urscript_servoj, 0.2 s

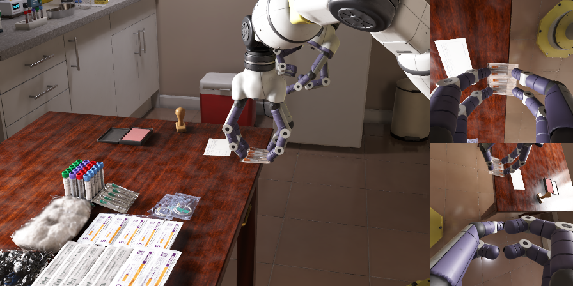R joints 98 22 -77 110 -94 67 -108, 630 138 119, 23 57 -79, 89 19 41, 0, tips 0 0 234, 29 18 173, -29 18 173, -29 -18 173. L joints -28 133 30 116 -60 69 -120, 594 443 24, 0 2 -100, -95 -31 0, 53, tips 29 38 232, 29 -41 234, -29 -35 232, -29 44 235. Torso joints 364. Camera -50 1769 660, 47 -79 -39, -86 -51 0
servoj([1.7110, 0.3827, -1.3401, 1.9235, -1.6481, 1.1740, -1.8762]) # right
rq_move(255) # right
set_thumb([0.000, 0.000, 0.234]) # right
set_index([0.029, 0.018, 0.173]) # right
set_middle([-0.029, 0.018, 0.173]) # right
set_ring([-0.029, -0.018, 0.173]) # right
servoj([-0.4928, 2.3286, 0.5276, 2.0170, -1.0421, 1.2044, -2.0879]) # left
rq_move(188) # left
set_thumb([0.029, 0.038, 0.232]) # left
set_index([0.029, -0.041, 0.234]) # left
set_middle([-0.029, -0.035, 0.232]) # left
set_ring([-0.029, 0.044, 0.235]) # left
set_torso([0.364])

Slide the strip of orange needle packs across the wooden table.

servoj([1.7113, 0.3825, -1.3397, 1.9247, -1.6500, 1.1731, -1.8747]) # right
set_middle([-0.029, 0.018, 0.174]) # right
set_ring([-0.029, -0.018, 0.174]) # right
servoj([-0.5314, 2.3692, 0.5753, 2.0109, -1.0210, 1.1823, -2.0525]) # left
rq_move(207) # left
set_thumb([0.029, 0.038, 0.233]) # left
set_index([0.029, -0.034, 0.232]) # left
set_middle([-0.029, -0.034, 0.233]) # left
set_ring([-0.029, 0.034, 0.232]) # left
